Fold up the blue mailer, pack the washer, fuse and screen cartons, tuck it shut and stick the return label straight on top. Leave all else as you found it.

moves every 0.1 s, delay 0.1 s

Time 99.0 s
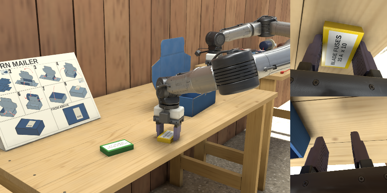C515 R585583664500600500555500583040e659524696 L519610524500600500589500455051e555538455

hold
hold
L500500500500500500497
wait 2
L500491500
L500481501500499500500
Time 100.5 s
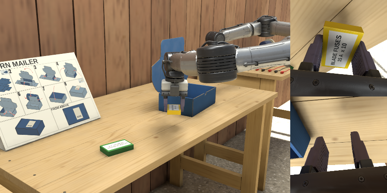C515 R585583664500600500555500583040e659524696 L526592551500600500600500498049e546535469

L518491558501472500500e486501551
L518492558500472499500e488499555
L517492558500471499500
L517491558500471500500
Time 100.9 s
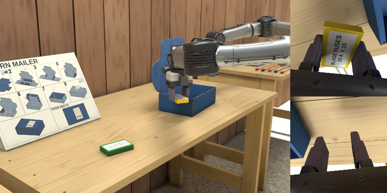C515 R585584664500600500555500583040e659524696 L533589575500600500592500538049e539535491

L518489558501472500500
L518492558501472500500
L516496553500474500500
L514504545500478500500
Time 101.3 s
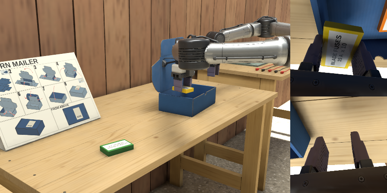C515 R585583664500600500555500583040e659525696 L540585600500600500569500572049e538535515

L509519529500486500500e507508529
L504533513500493500500
L501541503
L500543499
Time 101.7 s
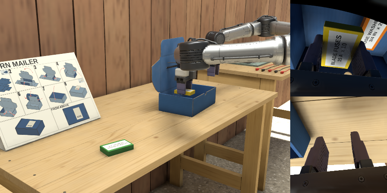C515 R585583664500600500555500583040e659524696 L543595611500600499555500584049e540538530

L500534499
L500525500
L499516500
L499510500501500500511
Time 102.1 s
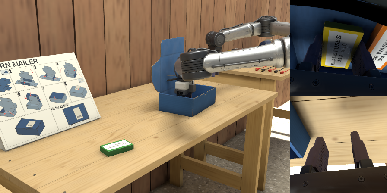C515 R585583664500600500555500583040e659524696 L543607611500600499555500584049e542547531

L500504500
hold
hold
hold
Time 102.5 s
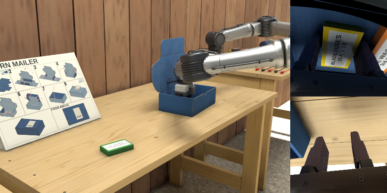C515 R585583664500600500555500583040e659524696 L543610611500600500555500584059e542548530

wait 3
L500492500
L500483500e497486500
L499469500e496480499
L499459500
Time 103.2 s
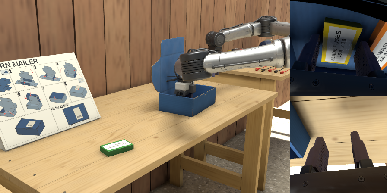C515 R585583664500600500555500583040e659524696 L543606611500600500555500584060e541546530

L499454499500499500500
L497457495499498500518
L490467482500494500500
L482480469500489500500
